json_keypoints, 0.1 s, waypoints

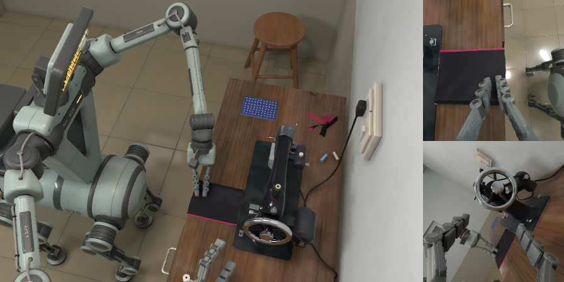R 668 -298 902, 34 94 3, 31 -8 -95, 100. L 536 -58 783, 8 -41 -91, -98 -18 0, 12. Camera 731 -729 1978, -14 58 -80, 97 23 0
{"right": {"points": [626.4, -410.6, 897.9, 649.4, -293.3, 958.5, 686.0, -302.7, 845.1]}, "left": {"points": [526.8, -8.1, 892.3, 520.4, -60.5, 783.5, 551.5, -55.0, 783.5]}}

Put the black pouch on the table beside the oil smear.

{"right": {"points": [627.1, -411.1, 897.6, 649.8, -293.6, 958.2, 686.2, -303.0, 844.6]}, "left": {"points": [528.8, -1.7, 912.4, 521.9, -54.0, 803.5, 553.1, -48.4, 803.4]}}
